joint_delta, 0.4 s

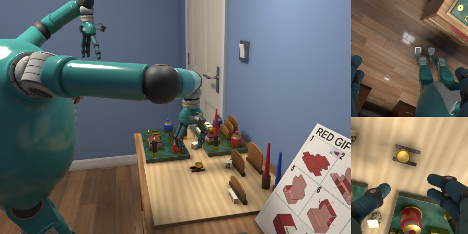R joints 65 76 -63 102 87 -81 -130, 444 -340 92, -1 1 -100, -99 17 1, 51, tips 0 -36 145, 12 33 146, -12 33 146. L joints 97 79 -50 112 -63 112 -27, 358 253 383, 0 -1 -100, 0 -100 1, 126, tips 0 75 145, 12 -74 147, -12 -74 147. Torso joints 484. Base. Camera -181 -1047 507, 59 75 -31, 78 -62 -3

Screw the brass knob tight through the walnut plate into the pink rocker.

R465518500460497536405502t500500500i500501500m500501500 B500500500
